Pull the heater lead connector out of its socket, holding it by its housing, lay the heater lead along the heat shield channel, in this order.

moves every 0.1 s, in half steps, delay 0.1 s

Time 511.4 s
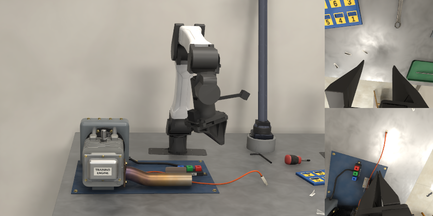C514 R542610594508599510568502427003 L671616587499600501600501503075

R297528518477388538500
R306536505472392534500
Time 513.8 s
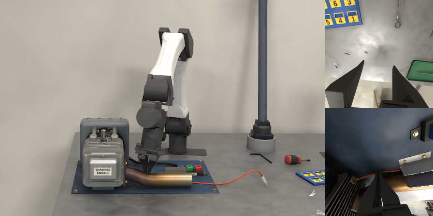C514 R497638594484597483599515494003 L671616587499600501600501503075

R496470504500498500500
R496424504497498499500
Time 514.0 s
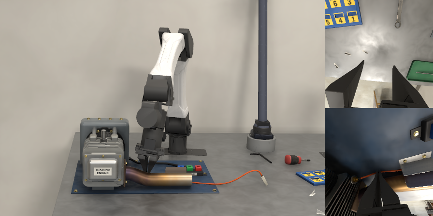C514 R496638594484597483599515494003 L671616587499600501600501503075

R509374509497500499500
R529332510495504498500
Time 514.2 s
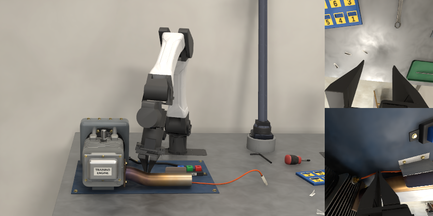C514 R497636595485598485599514494003 L671616587499600501600501503075

R562328516495508494500
R596356535505514487540
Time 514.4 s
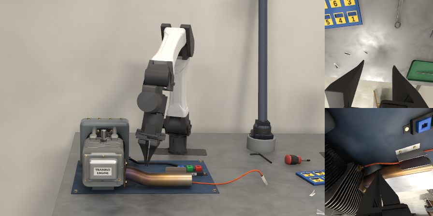C514 R498620592484596478599515493003 L671616587499600501600501503075

R611400552515516481540
R602436557522520480540
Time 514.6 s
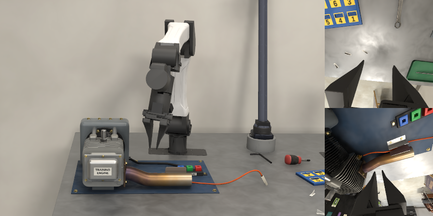C514 R503612592486596476599513492028 L671616587499600501600501503075

R571462549519518484520
R542474535513516489500
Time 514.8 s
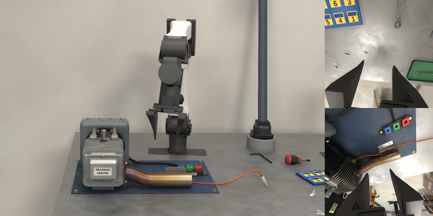C514 R512608596490598482599508490060 L671616587499600501600501503075

hold
R511488513
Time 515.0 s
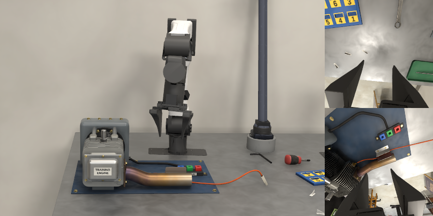C514 R513607598491598485599507487060 L671616587499600501600501503075

hold
hold
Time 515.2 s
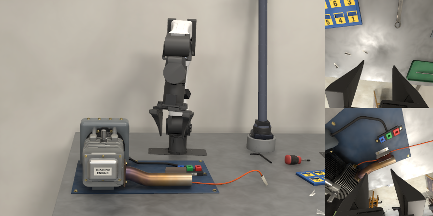C514 R514607599491599487599507486060 L671616587499600501600501503075

hold
hold
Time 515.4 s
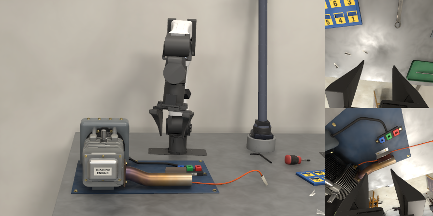C514 R514607599491599487599507486060 L671616587499600501600501503075

hold
hold
